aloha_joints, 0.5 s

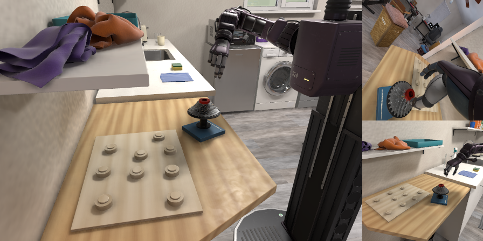R joints 119 70 -107 140 93 -45 1, 371 -109 1108, 20 6 -98, 35 93 13, 56, tips 13 5 104, 20 74 105, 6 74 105, -8 34 56, -18 33 50. Torso joints 703. Base. Camera 643 704 1335, -15 -89 -44, -99 17 0
[2.076, 1.221, -1.876, 2.439, 1.631, -0.782, 0.013, 0.70, 0.013, 0.005, 0.104, 0.020, 0.074, 0.105, 0.006, 0.074, 0.105, -0.008, 0.034, 0.056, -0.018, 0.033, 0.050, 0.703, 0.000, 0.000, 0.000]

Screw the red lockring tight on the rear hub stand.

done
